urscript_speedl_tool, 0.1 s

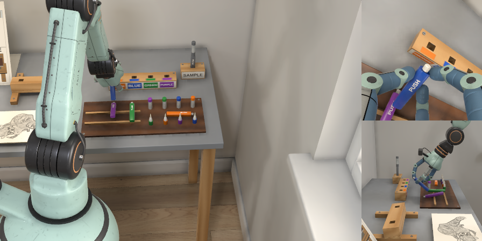R -220 1119 1335, 1 79 62, 99 -9 9, 21, tips 0 -19 147, 16 10 146, -15 10 146. Base. Camera 2015, 1 70 71, 100 -1 0

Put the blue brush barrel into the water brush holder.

speedl(in_tool([0.091, 0.104, 0.030, -0.05, 1.10, 0.06]), a=5)
rq_move(243)
set_thumb([0.000, 0.000, 0.000])
set_index([0.000, 0.000, 0.000])
set_middle([0.000, 0.000, 0.000])
set_base([0.000, 0.000, 0.00])
